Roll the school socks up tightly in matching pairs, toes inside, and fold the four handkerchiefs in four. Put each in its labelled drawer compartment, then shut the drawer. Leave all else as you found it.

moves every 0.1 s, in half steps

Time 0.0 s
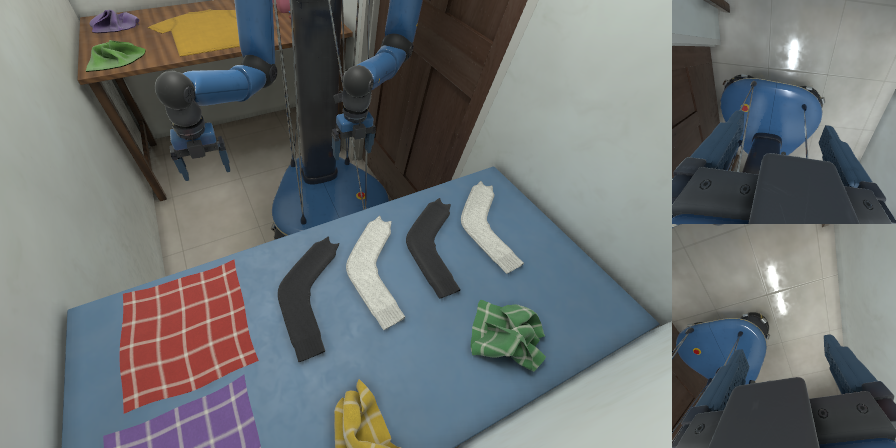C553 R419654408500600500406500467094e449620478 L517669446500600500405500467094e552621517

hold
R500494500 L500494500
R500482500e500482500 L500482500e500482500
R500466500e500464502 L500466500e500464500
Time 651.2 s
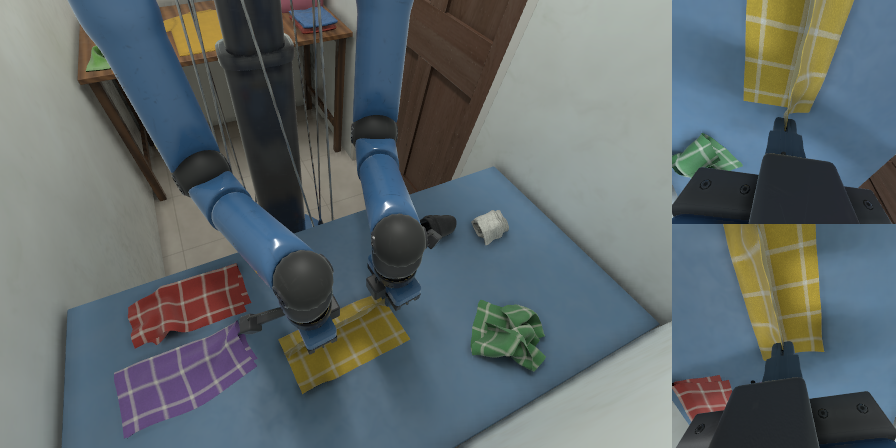C553 R494652298502600504545502411002e442606357 L531653318510599508454498589002e523608392

R513522475507498505500 L512520479508498507500
R513524477507498505500 L510522478508498507500
R510524478509498505500 L509524480506498506500
R509526480509498505500 L511526483506498506500
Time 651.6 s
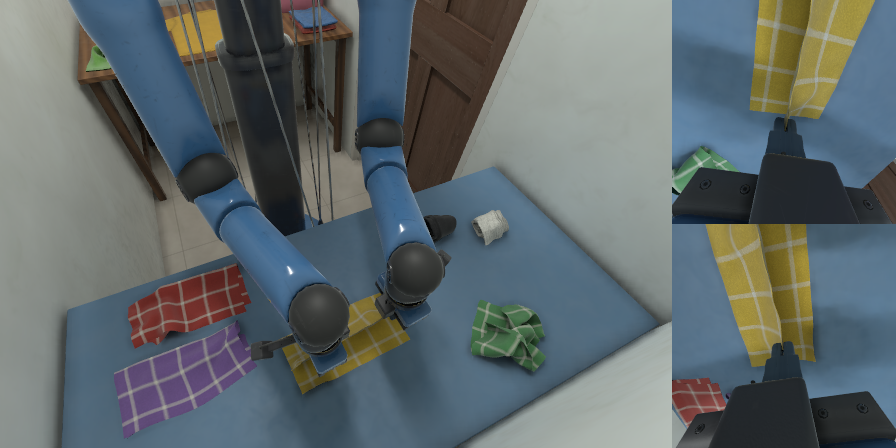C553 R496657294499600509546509412002e448602350 L533658314506599514453490588002e525606384

R509526482509498505500 L510526484507498509500
R510528484509498505500 L508526484507498509500
R508528484508498507500 L507528486507498509500
R507528486508498507500 L507526487508498507500
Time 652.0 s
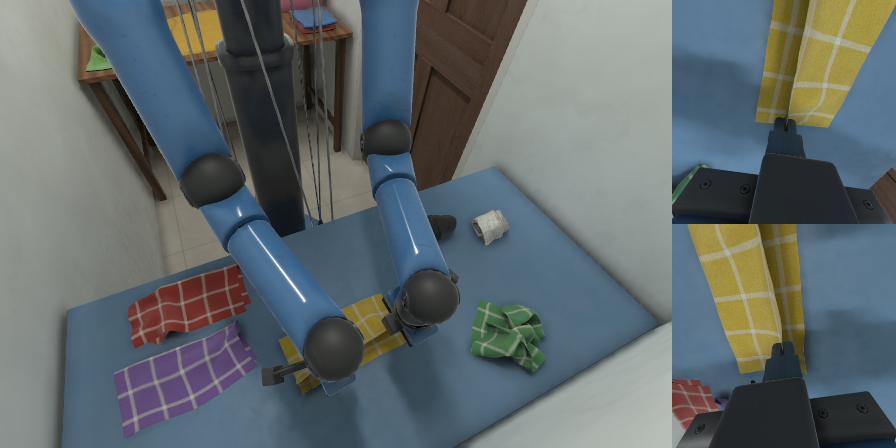C553 R498664289493598517547518414002e454595342 L535665309498598520453481586002e527602377

R506524489507498505500 L506522489506498506500
R503518492505500504500 L503518492504498506500
R502512494503500503500 L501512496503498503500
R501506498 L501506498
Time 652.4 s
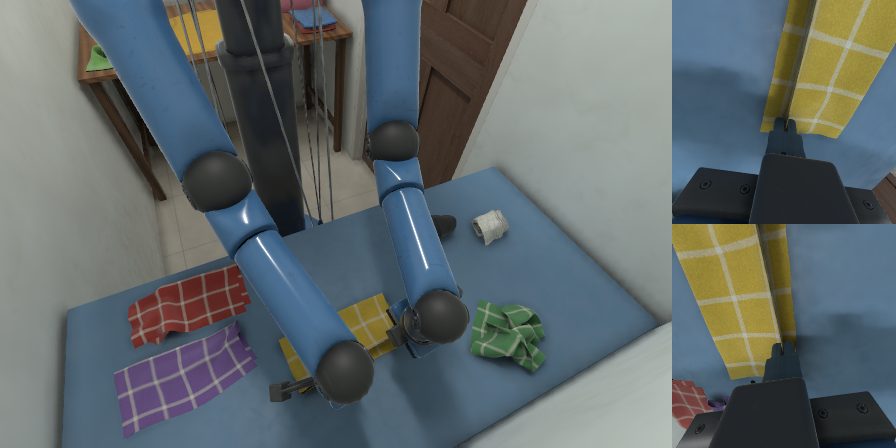C553 R499669287490597521547524415002e458589335 L536669308494597525453476585002e529599371

hold
hold
R500498500502500501500
hold
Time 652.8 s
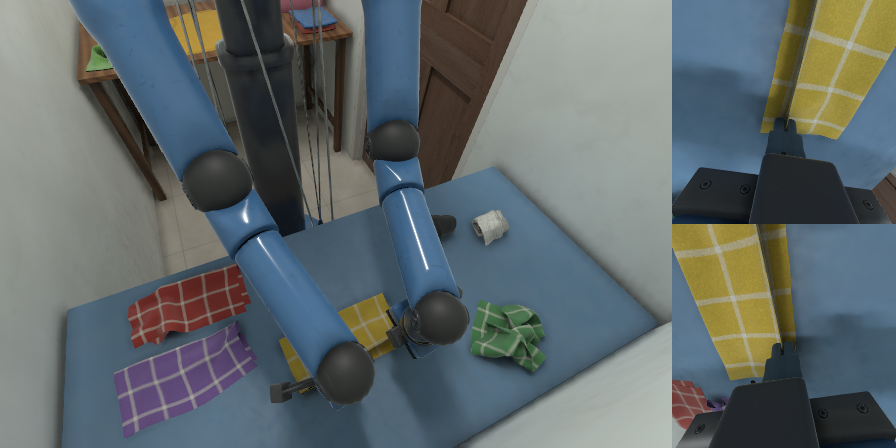C553 R499669287489597522547524415002e459588335 L536669308494597524452476585002e529599371

hold
R500500500
hold
R500500500500500500514 L500500500500500500514
hold
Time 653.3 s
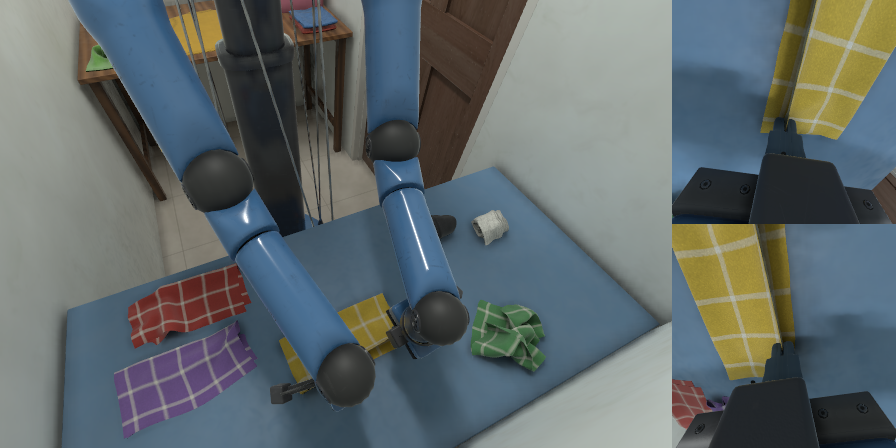C553 R499669287489597522547524415002e459588335 L536669307494597525452476585002e529599371

hold
hold
hold
hold
R500496500 L500496500
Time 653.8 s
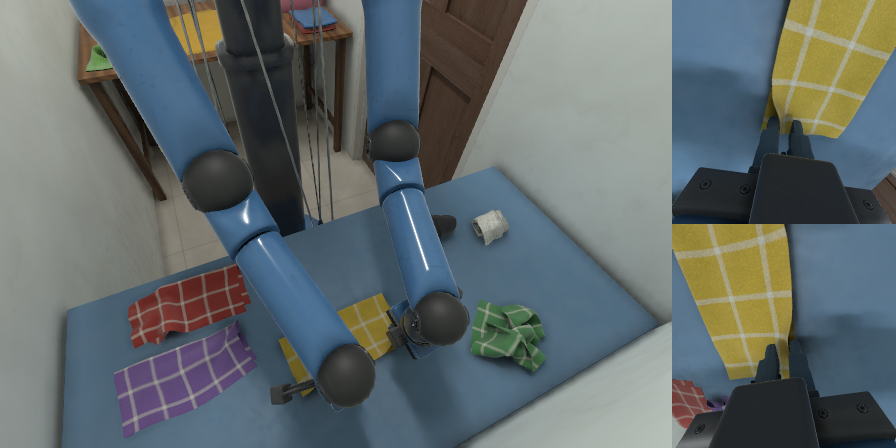C553 R499669287489597522547524415016e459588334 L536669307494597525452476585016e529599371

R501490496 L501490496
R503484492500500500510 L502484494500500500510
R506478489 L503478492
R505472491496500499521 L504472489498502499521
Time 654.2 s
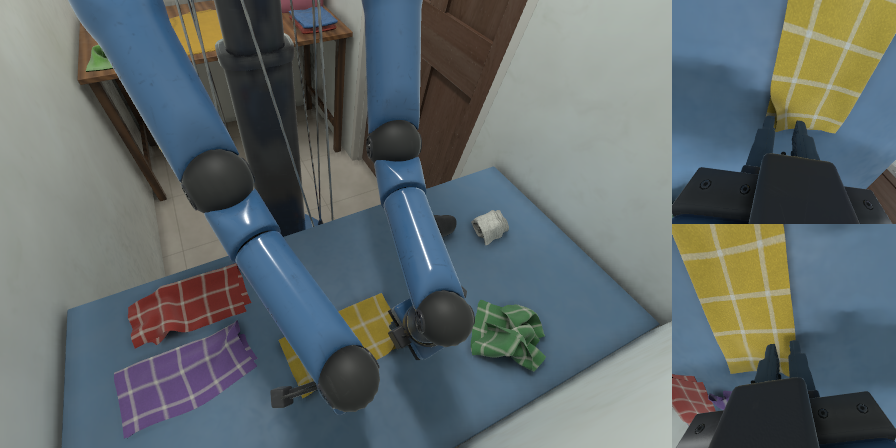C553 R500665285490597522547524415016e459587334 L537665306494597524453476585031e529598370

R503468492492502497500 L505468485492504499500
R499466496486506493520 L505464485486506497500
R497462497480508491500 L506462483481508493500
R492462499476510489500 L507460479477508492503
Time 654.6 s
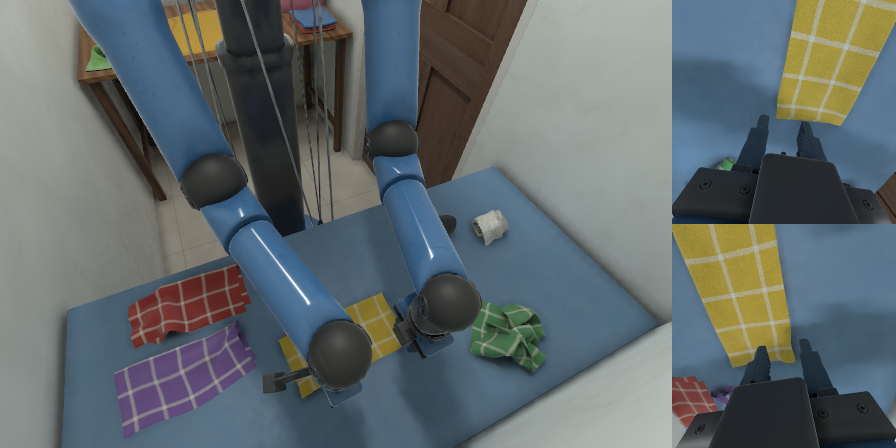C553 R500658284495599512545513411039e455594340 L538658302498599515456486589037e529600373

R490460499476510489500 L507460479477508494500
R485460501476508491504 L509458480475510493500
R482458502476508491500 L509458480475510493500
R479458505476510489500 L509458480477508494504
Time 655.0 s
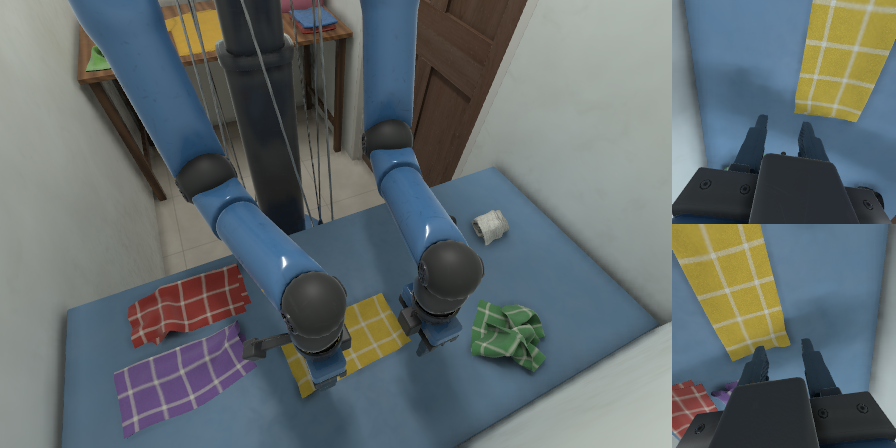C553 R497649284502600493539492408043e447602351 L540649298503600496462505592040e528603379

R478460507478508490500 L509458480479508494500
R480466508483506494500 L506464483483506494500
R485474507487506495500 L504474489489504496500
R490484505492504497500 L503484492492504497500
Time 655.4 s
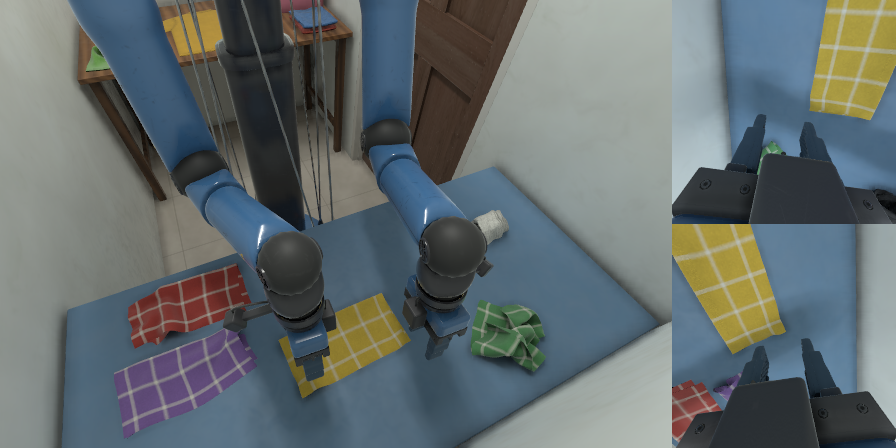C553 R493641286508597478532476408043e441607358 L541641294506598482467519592044e528604381

R496494501496500499500
R500498500 L501498498
hold
hold
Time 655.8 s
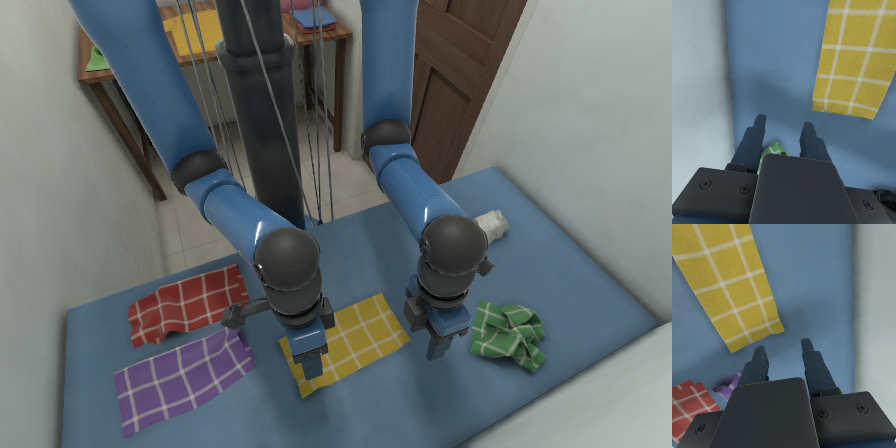C553 R492640286508597477532475409043e440607359 L541640293507598481468520593044e528604381

L513500505
L528498510500500500503
L544498514
L555498518500500500506
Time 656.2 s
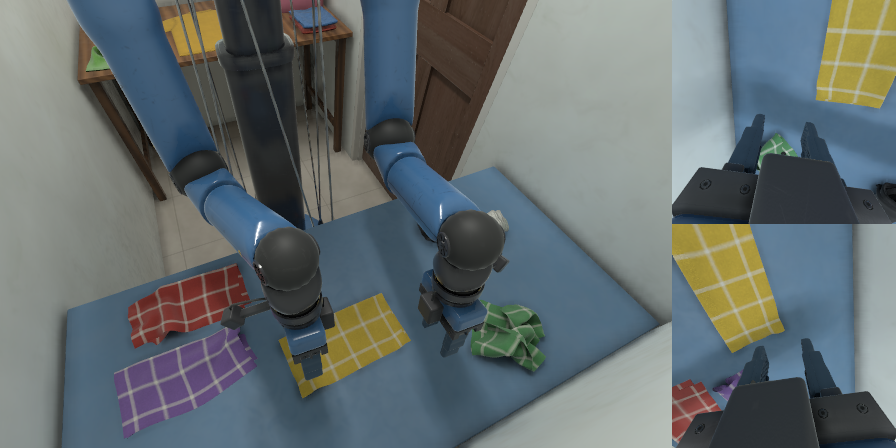C553 R492640286508597477532476409043e440607359 L547640295507598481468520593047e530604382

R500500500 L567496522
L572496524
L574496524
L574496524500500500505
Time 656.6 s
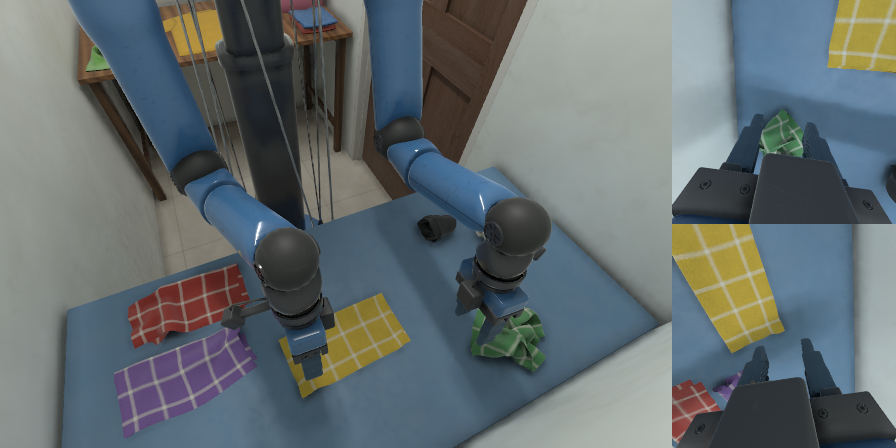C553 R492640286508597477532476409043e440607359 L565639301506598481468520593055e535605384

L574496524
L574496524
L574496524
L573496522499500497504
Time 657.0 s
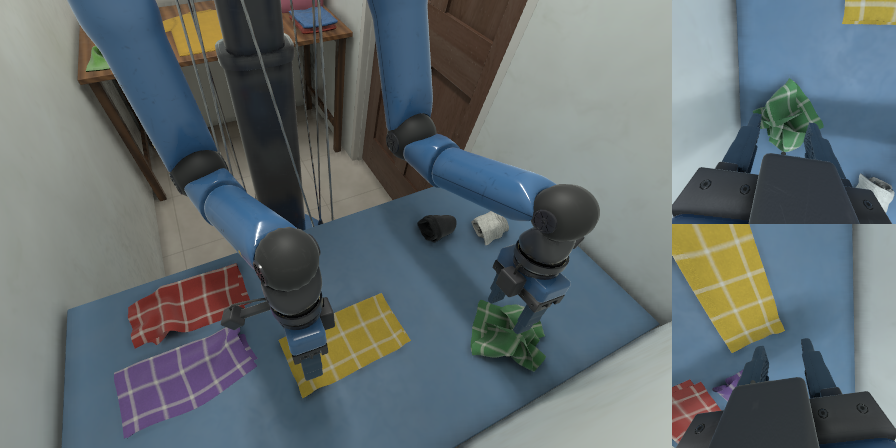C553 R492640286508597477532476409043e440607359 L582639306506598481468520592059e541604385

L569496520
L561496520
L545496516
L532498511
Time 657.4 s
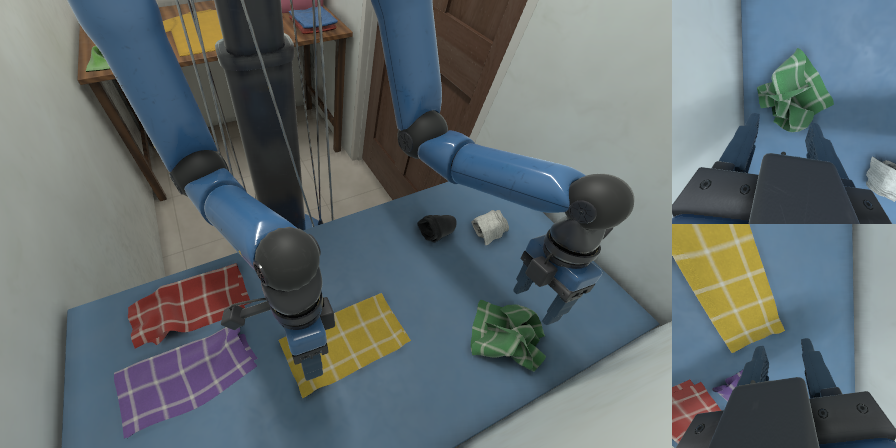C553 R492640286508597477532476409043e440607359 L594638309507598480468521592059e546602385

L517498506
hold
hold
hold
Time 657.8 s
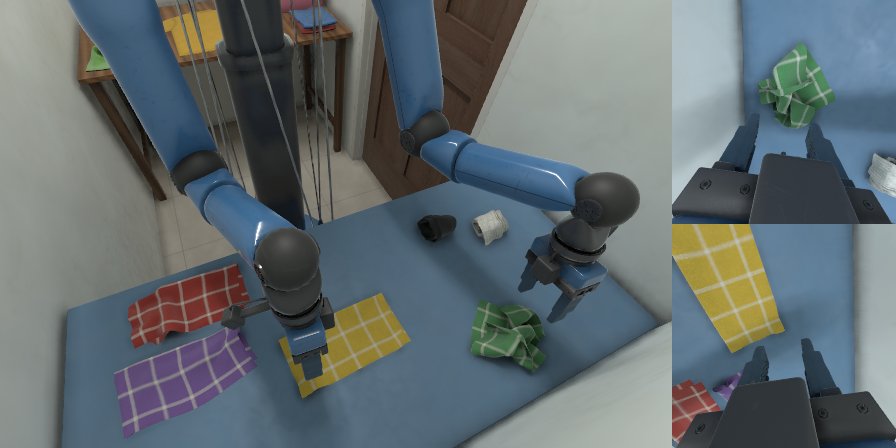C553 R492640286508597477532476409043e440607359 L595638310507598480468521592059e547602385

L499500502499492502500
L499500504499486504500
L497502508499480504500
L495502509501474504497
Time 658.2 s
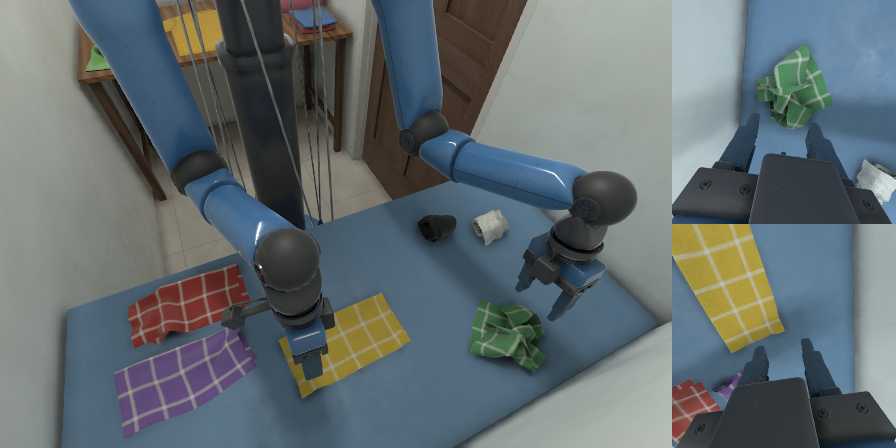C553 R492640286508597477532476409043e440607359 L595638311507598480459521589059e547603385

L495504509500470506500
L494504511500466506500
L496508511500466506500
L494510511498466506500
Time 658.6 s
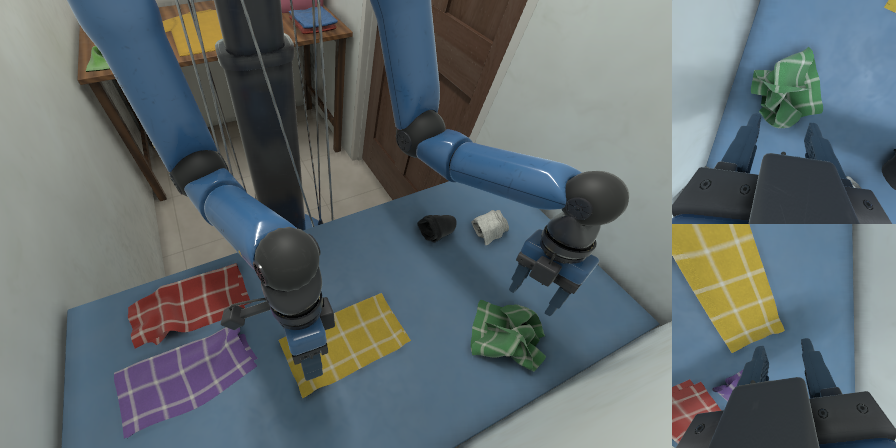C553 R492640286508597477532476409043e440607359 L594640313507598482435518573056e546603387

L494510511498466506497
L495512509500466506495
L495514509500464506500
L495516509498464506500
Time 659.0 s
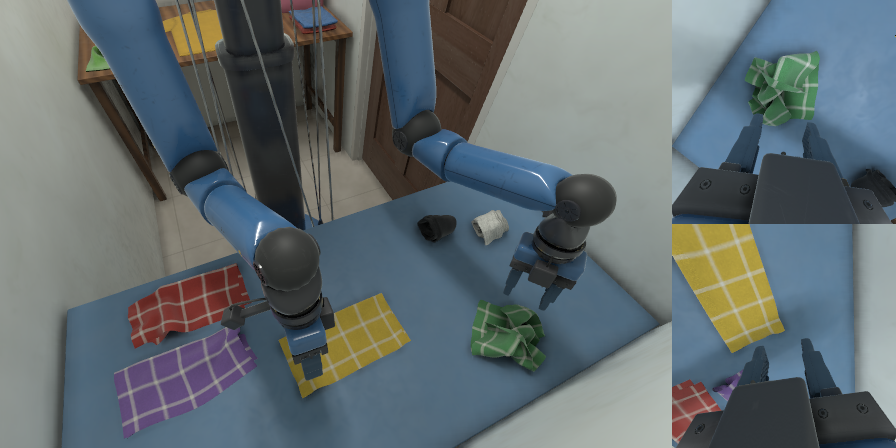C553 R492640286508597477532476409043e440607359 L593643315507598483416515552051e544605388

L495516509497466508500
L495518509499466508496
L495520509500466506500
L493520508500466506500
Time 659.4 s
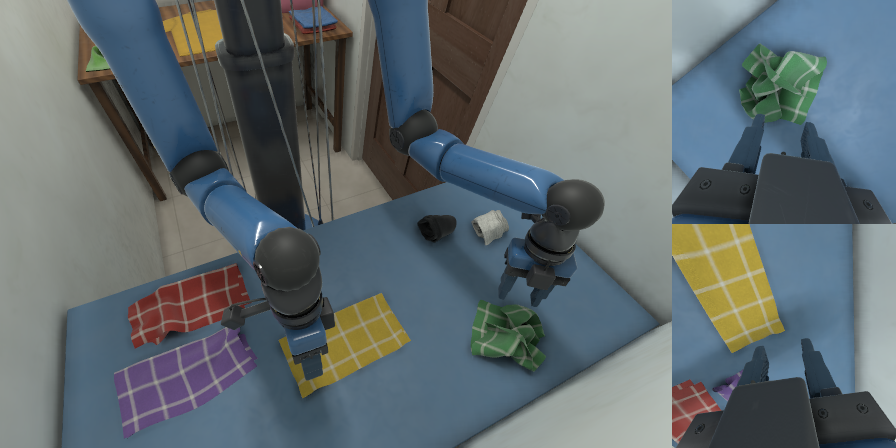C553 R492640286508597477532476409043e440607359 L592647317506599484405511528047e543605390

L494522506498466506500
L495524507498466506497
L495526509500466506500
L495524507500466506500
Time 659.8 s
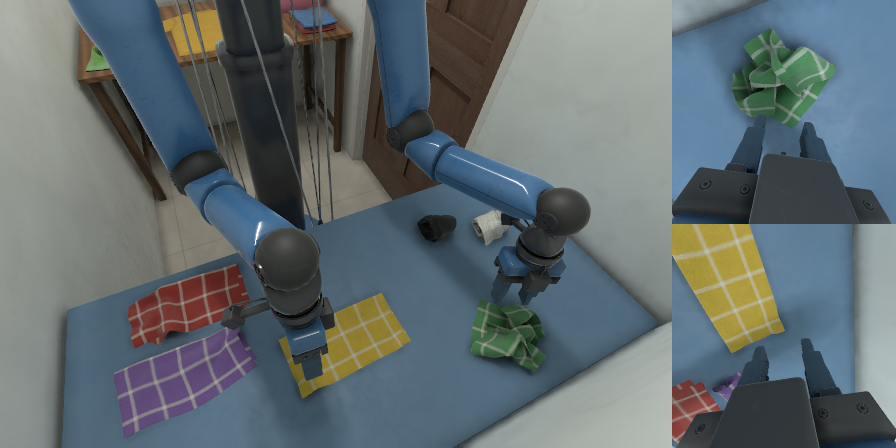C553 R492640286508597477532476409043e440607359 L590653319506599485400506502044e542606392

L494526506497466508500
L494528506497466508497
L495532507501468504500
L496536505502472505500
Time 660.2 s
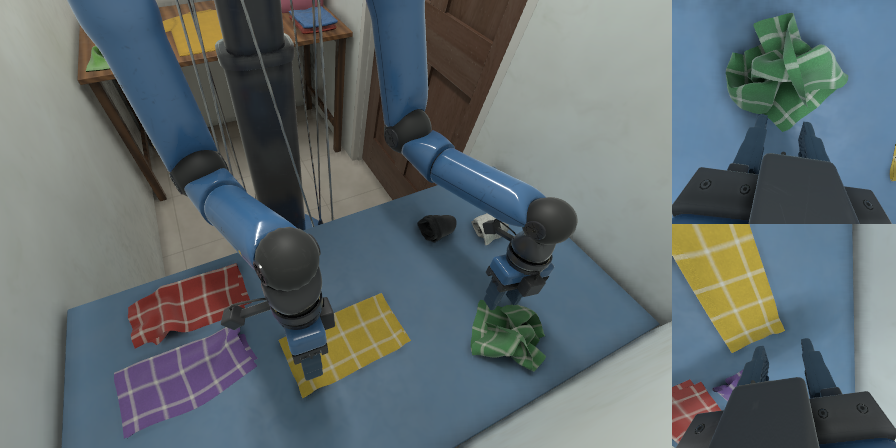C553 R492640286508597477532476409043e440607359 L589659320505599486402502479041e541607393

L494532504501478504500
L497524503499484502500
L497514501
L500504500500498500500
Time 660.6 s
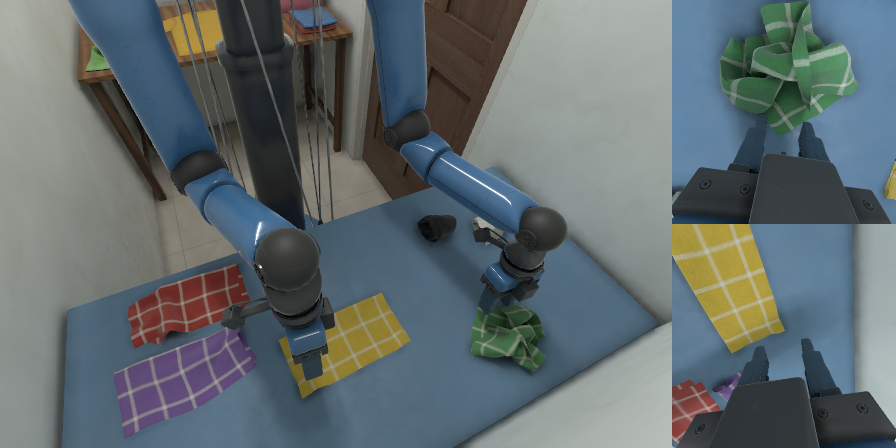C553 R492640286508597477532476409043e440607359 L589664320505599487406500467041e540607394

hold
hold
L498512495504506501500
L493526491508512503500
L494532494
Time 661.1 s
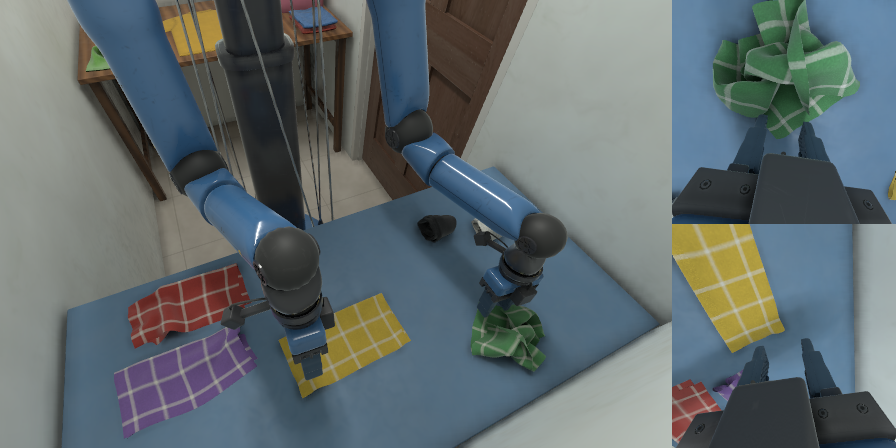C553 R492640286508597477532475409043e440607359 L588666320504599489405500470041e541606392

L499530497503504499500
L500520500
hold
hold
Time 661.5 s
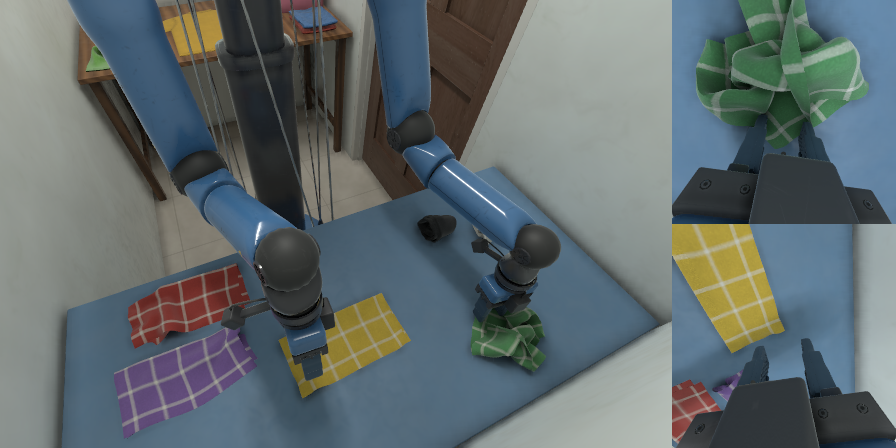C553 R492640286508597477532476409043e440607359 L588672319503599491404501473041e542606391

hold
hold
L500502500
L500504500
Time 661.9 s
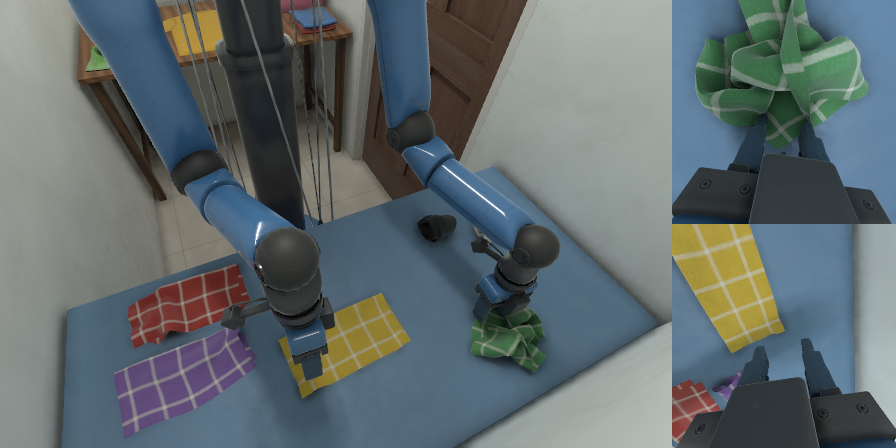C553 R492640286508597477532476409043e440607359 L588672319503599491404501473041e542606391

L500506500
L500506500500500500497
L500508500
hold
